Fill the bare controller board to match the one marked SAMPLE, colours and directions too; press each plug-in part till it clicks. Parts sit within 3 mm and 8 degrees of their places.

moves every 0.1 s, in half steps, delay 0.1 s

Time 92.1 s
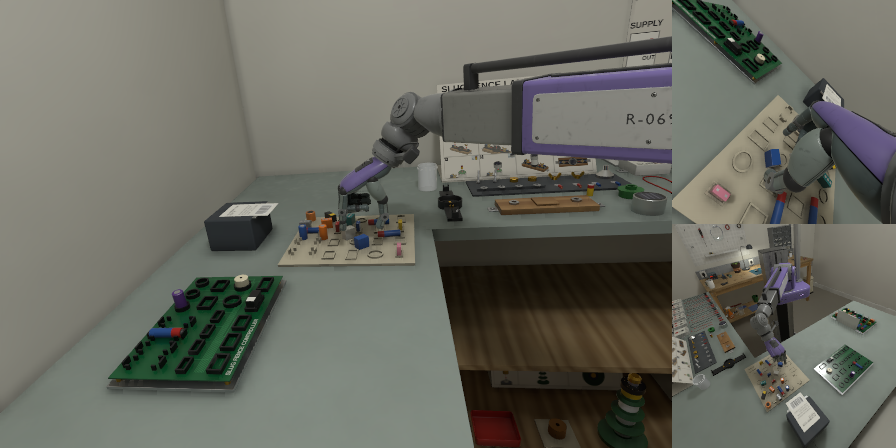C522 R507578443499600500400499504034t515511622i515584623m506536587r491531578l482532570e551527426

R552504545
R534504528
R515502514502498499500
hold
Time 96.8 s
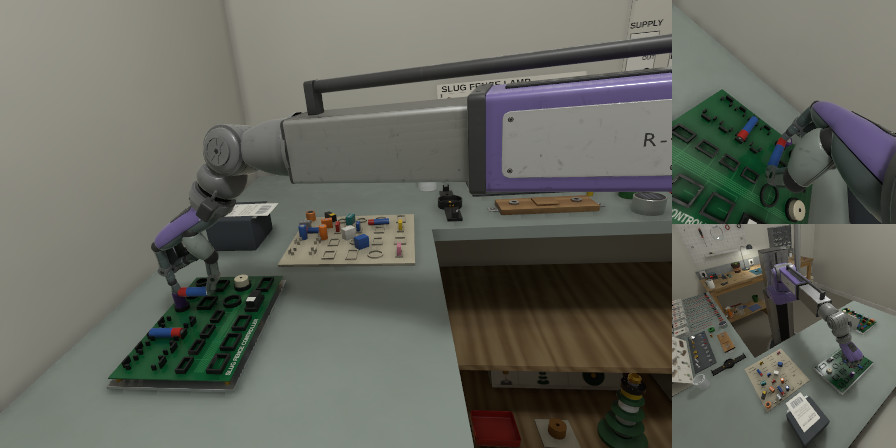C522 R430577383501600500401501513023t515515622i514574623m507533570r492529564l483532556e480526373

R491528493
R503518501
hold
hold
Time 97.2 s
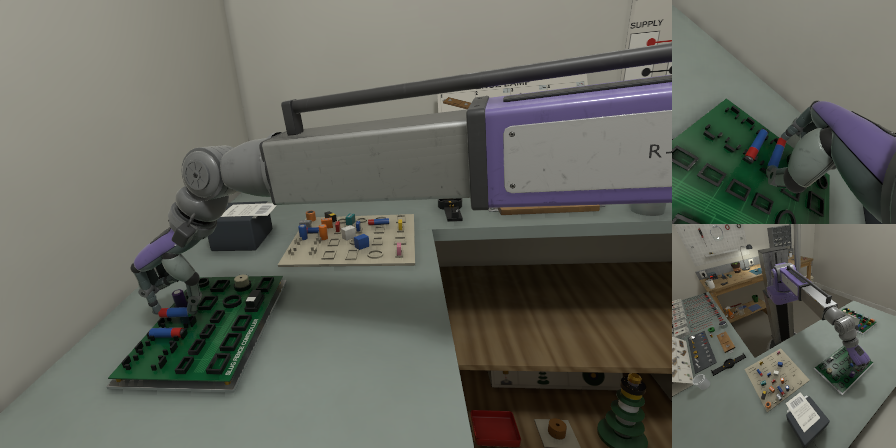C522 R427582381500600500401500514023t514516622i515574623m507533570r492529564l483532556e479529372

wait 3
R504496501
R505496502
hold
hold
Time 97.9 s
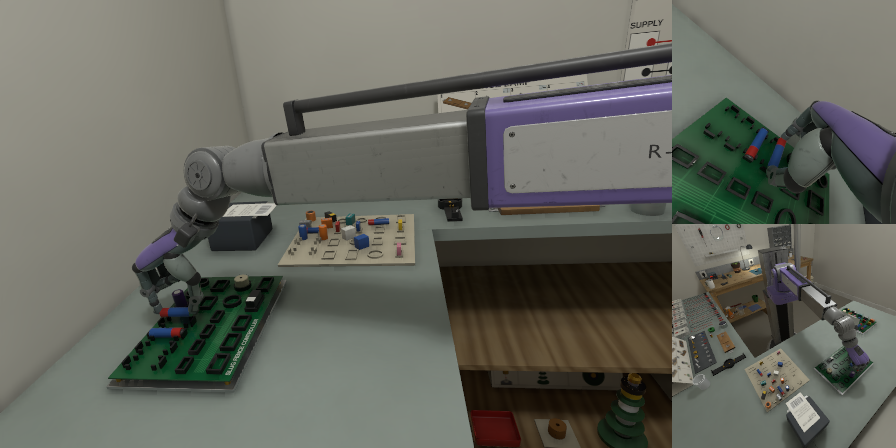C522 R427581381500600500401500514023t514516622i515574623m507533570r492529564l483532556e479529372

hold
R501502497501500502500
R500506494502500506500
R501506496
R500504500
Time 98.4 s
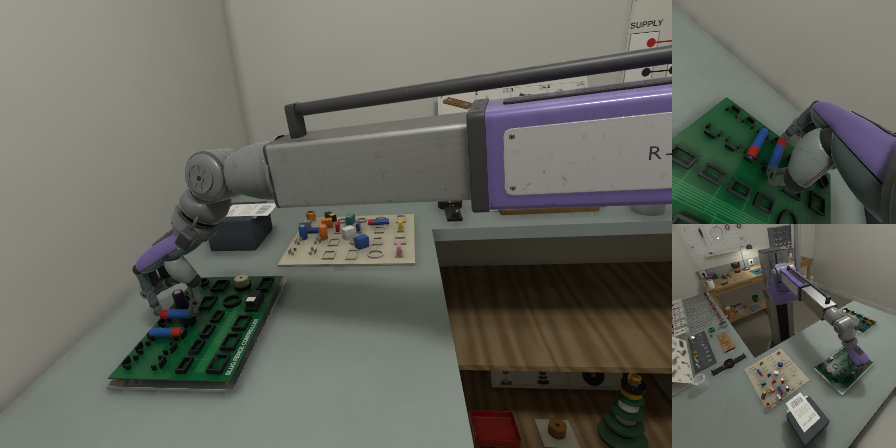C522 R427583380498600501401498514023t514516622i515574623m507533570r492529564l483532556e480531371

R503504501
R504504501t502520496
hold
hold
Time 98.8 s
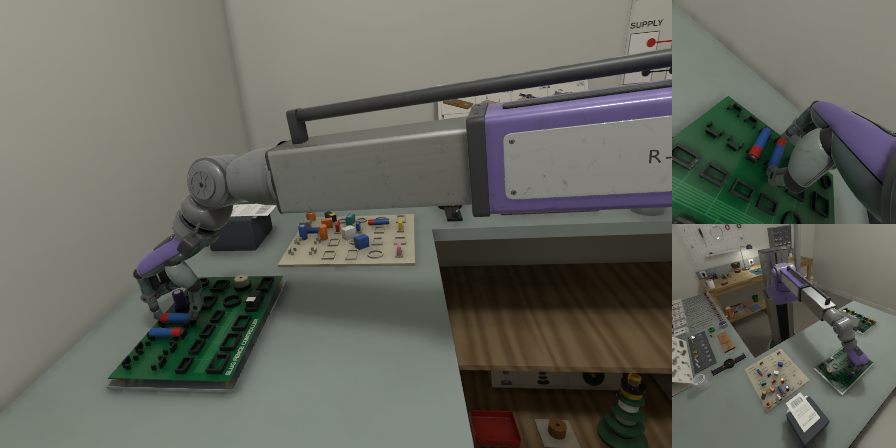C522 R427584380497600501401497514022t514516622i515574623m507533570r492529564l483532556e480532371

hold
R504500501t501510499i501490499r500500499
R508500499t499500500i500500499r500499500
Rt500499500i500501500r499500500
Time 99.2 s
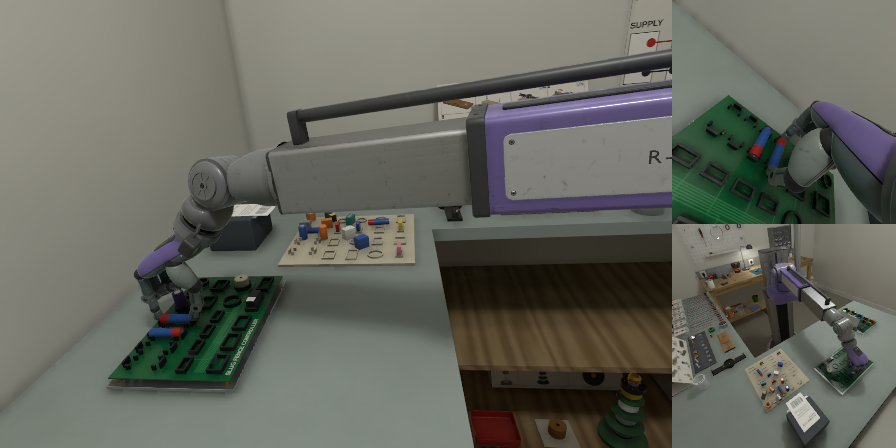C522 R428584380498600501401497514023t514516622i514577623m507533570r492529564l483532556e480532371

Rt500498500r500500499
Rt500498500i500498500r500500499
Rt500498500i500499500m500500501r500501500l500500501
Rt500495500i500503500m500500502r500500501
R503492501t501493500i501508500m500501508r500499505l500500506
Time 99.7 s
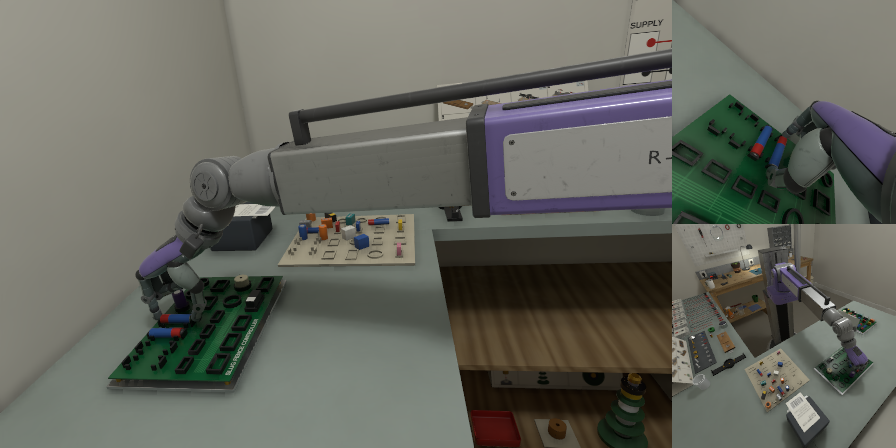C522 R428584380497600501401497514027t514514622i514579623m507533570r492529564l483531556e481532371

R503478501t501495500i501508500m500502507r500499506l500500509
R506462504t501499500i501504500m499502509r499502509l500501510
R520456525t501502500i500499500m499502508l499501505
R538460552m499502508r499503506l500501506
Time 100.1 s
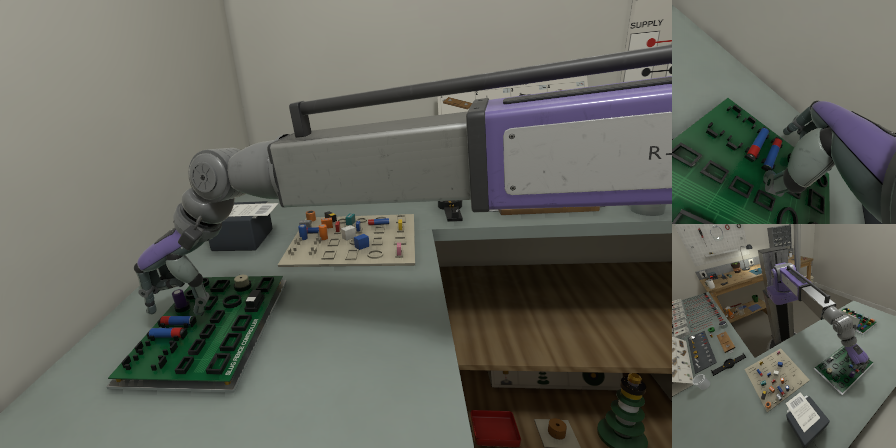C522 R429579381497600501401497514036t515509622i515586623m506534580r492530574l482532566e482527373

R557476577t500504500i499495500
R571492598t500507500i500492500m500501503
R576502606499500498500t500509500i500490500
R576504606t500508500i500489500l500500501
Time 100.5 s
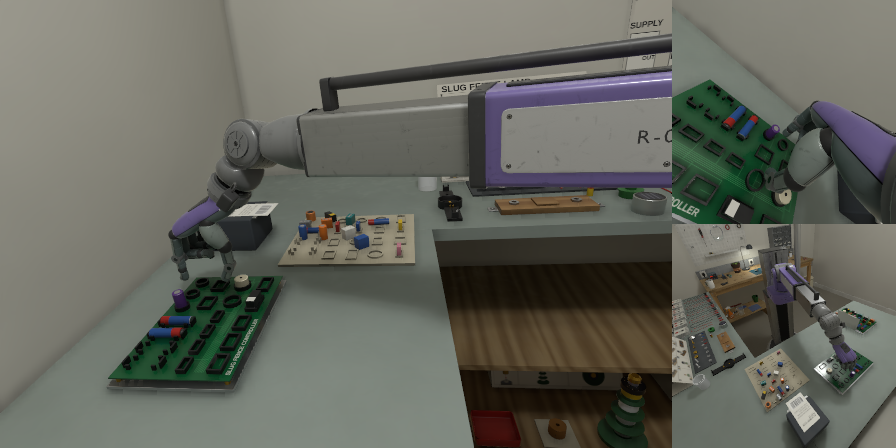C522 R441575399497600501401497513028t515515622i515579623m506536586r491532578l482532570e495525389

R576504606499500498500t500506500i500494500
R578504606t500505500i500496500
R576504605501500497500t500505500i500496500
R576504605t500499500i500498500
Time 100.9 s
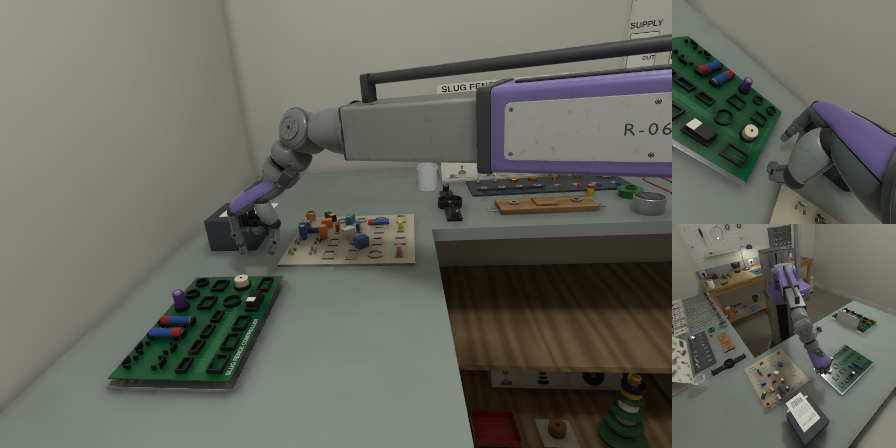C522 R458576422498600500401498513016t515522622i515571623m506536587r491532578l482532570e508526409

R576504605t500504499i500494500m500500499r500499499
R575504603t500501500i500499500m500500501
R568506595501500497500t500501500m500500501
R559506581t501508498i501493499m500499499r500499498l501500499
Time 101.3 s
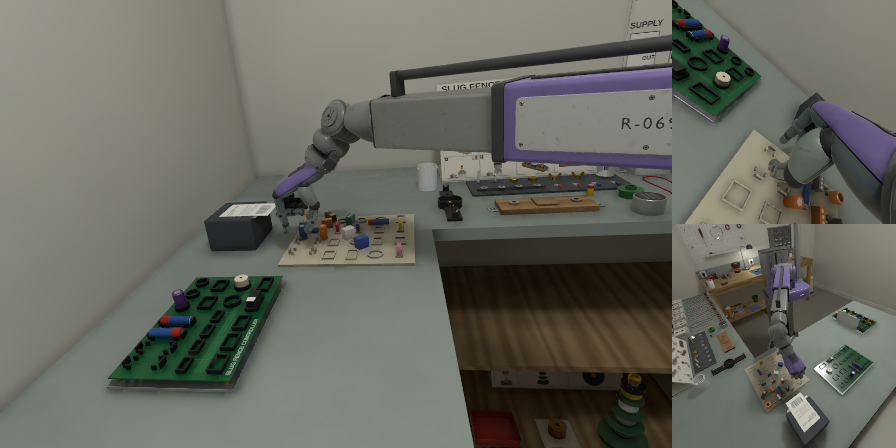C522 R474578445499600500401499513012t515525622i515567623m506536587r491531578l482532570e521527428

R542506559t500502500i500501500m500500499r500500499l500500501
R527506535
R514504516m500501501
hold
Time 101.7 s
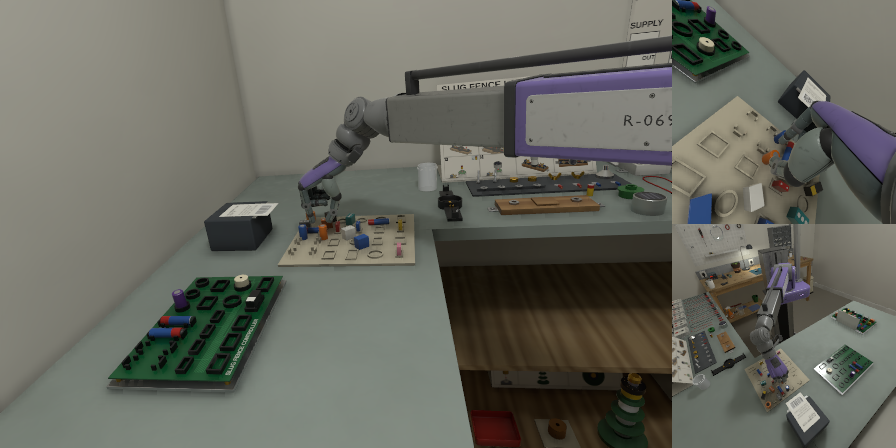C522 R482580456500600500401500513009t515527622i515567623m506536586r491531578l482532570e526528436

hold
hold
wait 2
R499498498
hold
